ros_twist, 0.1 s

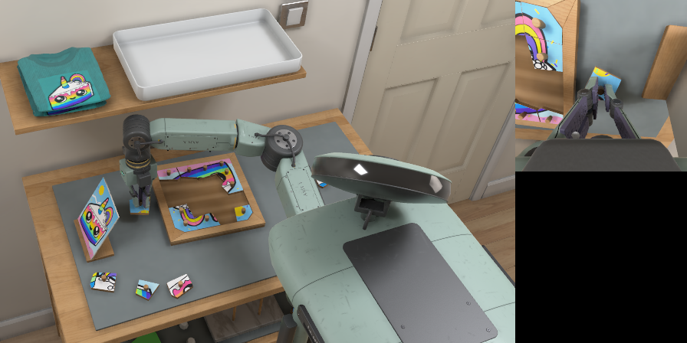R 706 295 75, 1 0 -100, -9 100 0, 9. Base. Camera -505 615 1463, 62 -34 -71, -40 -91 9

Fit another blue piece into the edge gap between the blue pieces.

twist: {linear: {x: -0.077, y: -0.196, z: 0.001}, angular: {x: -0.02, y: 0.02, z: 1.54}}
gripper: {position: 0.007}
cmd_vel: {linear: {x: 0.000, y: 0.000}, angular: {z: 0.00}}
